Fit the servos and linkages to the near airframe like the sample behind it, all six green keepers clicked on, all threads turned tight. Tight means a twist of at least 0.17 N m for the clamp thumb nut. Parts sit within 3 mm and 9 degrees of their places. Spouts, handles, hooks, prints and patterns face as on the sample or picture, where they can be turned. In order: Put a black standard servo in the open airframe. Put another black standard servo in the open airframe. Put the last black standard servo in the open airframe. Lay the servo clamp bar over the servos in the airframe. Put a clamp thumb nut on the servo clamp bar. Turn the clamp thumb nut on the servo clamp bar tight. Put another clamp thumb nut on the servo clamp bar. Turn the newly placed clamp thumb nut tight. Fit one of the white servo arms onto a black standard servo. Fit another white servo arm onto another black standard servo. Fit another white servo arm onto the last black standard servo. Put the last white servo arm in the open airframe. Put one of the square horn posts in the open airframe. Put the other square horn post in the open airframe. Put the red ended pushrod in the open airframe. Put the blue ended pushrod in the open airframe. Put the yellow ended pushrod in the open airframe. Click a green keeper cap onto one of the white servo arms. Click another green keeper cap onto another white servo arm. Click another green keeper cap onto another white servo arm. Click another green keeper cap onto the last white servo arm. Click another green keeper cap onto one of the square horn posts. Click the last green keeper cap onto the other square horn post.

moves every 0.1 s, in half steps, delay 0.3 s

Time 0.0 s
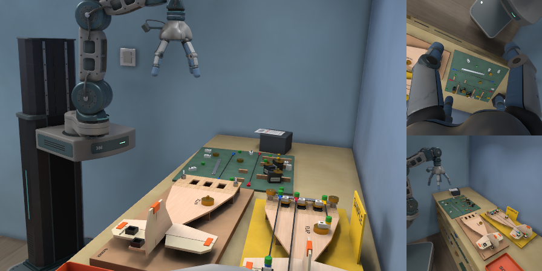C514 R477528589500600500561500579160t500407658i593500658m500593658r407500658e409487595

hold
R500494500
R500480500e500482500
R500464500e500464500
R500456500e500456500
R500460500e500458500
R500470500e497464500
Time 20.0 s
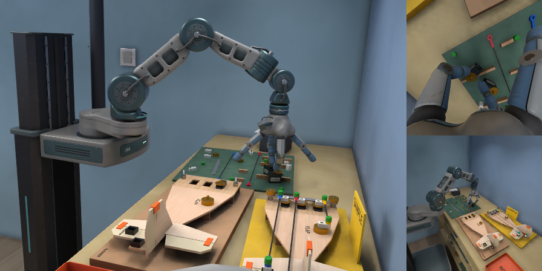C514 R560595558500600500491500600031t500475658i624500638m500525657r376500638e495499557

R500526500e505514496
R500530500e506518495
R499526498
R500516500
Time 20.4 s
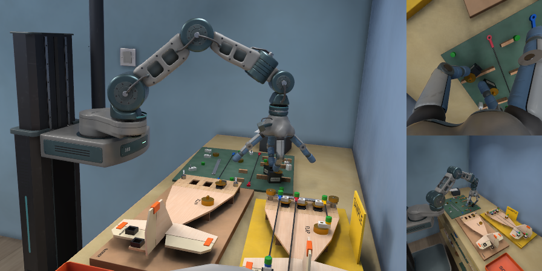C514 R560597558500600500491500600031t500475658i624500638m500525657r376500638e495499557

hold
hold
Rt500506500m500495500
hold
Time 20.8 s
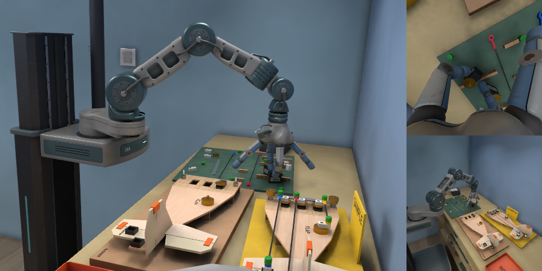C514 R560602558500600500491500600031t500475658i624500638m500525657r376500638e496502556

Rt500506499m500495500
Rt500506499m500495500
Rt500506500m500495500
Rt500502500m500498500
Rt500502498i499500502m500495497r501500501
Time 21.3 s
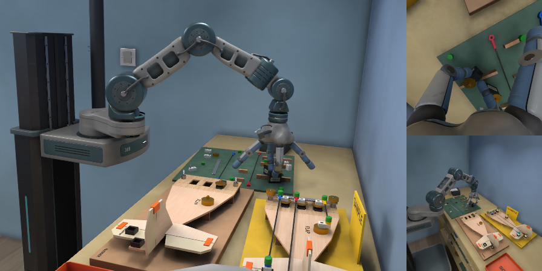C514 R560602558500600500491500600021t500481658i624500638m500521657r376500638e496502556

Ri495500504m500494496r504500504
Rt500505498i493500506m500492497r505500505
Ri493500506m500493498r507500506
Ri493500505m500494498
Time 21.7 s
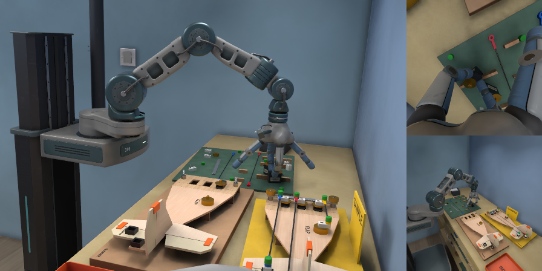C514 R560602558500600500491500600017t500483658i624500638m500519658r377500638e496502556

Ri493500505m500493497
Rr504500503
R500498500i496500503r504500503
R499480498
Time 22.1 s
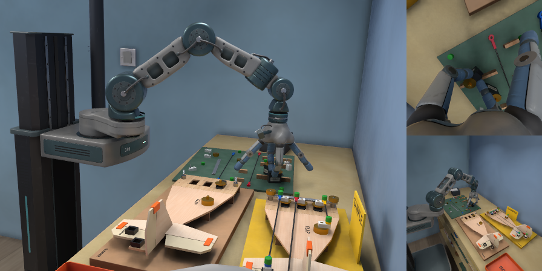C514 R560602558500600500491500600016t500484658i616500645m500519658r383500644e496502556

R495460496500504500500
R475450487500526500500
R455454477500548500500
R437462468500560500500
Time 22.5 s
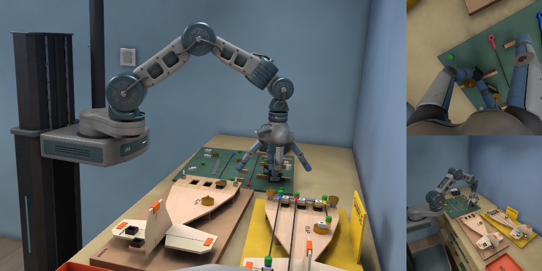C514 R560600558500600500491500600016t500484658i610500649m500518658r387500647e496502556

R429474464500566500500
R424482460501566502500
R424486460501566502500
R424488460501566502500
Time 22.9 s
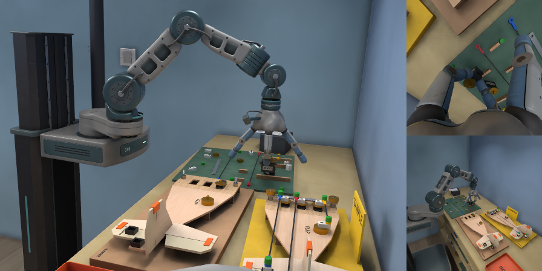C514 R551591554501600500521500598016t500484658i610500649m500519658r388500648e486493554

R424488460500566500500
R423488459500566500500
R425486459501566502500
R424486460501566502500
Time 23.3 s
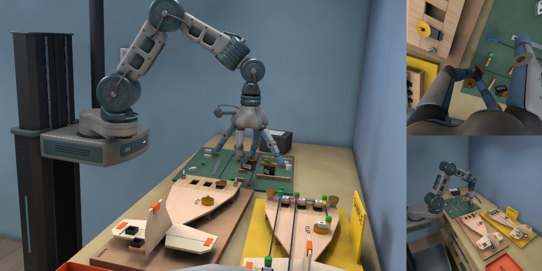C514 R535587545501600500566499575016t500484658i610500649m500518658r388500648e472485549

R424488460501568502500
R424488460501568502500
R427490460501566502500
R432500464501560502500
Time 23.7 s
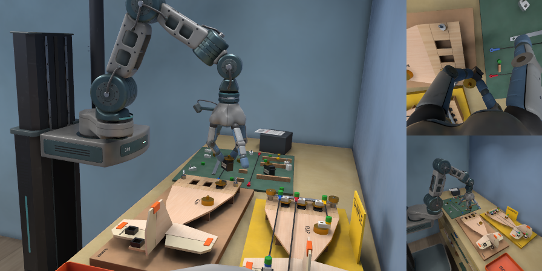C514 R518585537501600500594499534016t500484658i610500649m500518658r388500648e457480546

R441512470500552500500
R465526481500532500500
R487534493
R499524498500502503500
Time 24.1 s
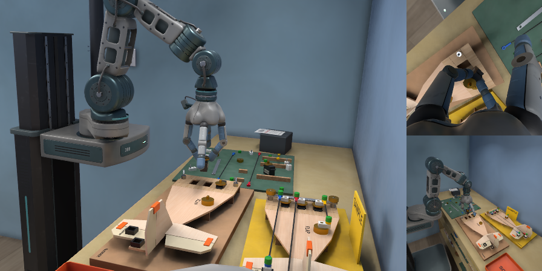C514 R502583528501600500599499486016t500484658i610500649m500518658r388500648e444477544

R500508500
hold
hold
R501504502
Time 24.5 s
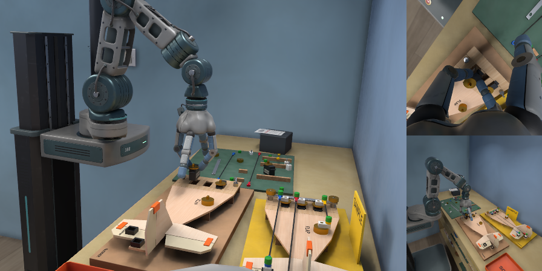C514 R497589526501600500596499471016t500484658i610500649m500518658r388500648e444477543

R501510502497500500500
R501514502
R500516500e507506492
R500516500
